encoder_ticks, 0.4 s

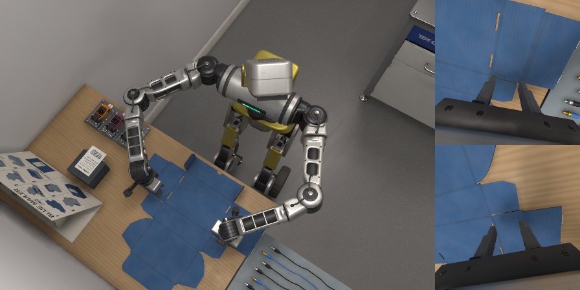R joints 84 42 -85 82 -89 87 -136, 518 -212 58, 0 12 -99, -7 -99 -12, 45. L joints 94 26 -100 70 -78 79 -141, 542 125 57, -2 -12 -99, 7 99 -12, 45. Torso joints 389. Base. Camera 763 269 1615, -32 -21 -92, -50 87 -3
3007,2524,1086,2980,1033,3033,496,45,3114,2339,908,2847,1158,2950,445,45,389,0,0,2048

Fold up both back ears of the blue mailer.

3000,2463,1081,2825,1020,3025,402,45,3085,2270,912,2671,1156,2957,340,45,389,0,0,2048
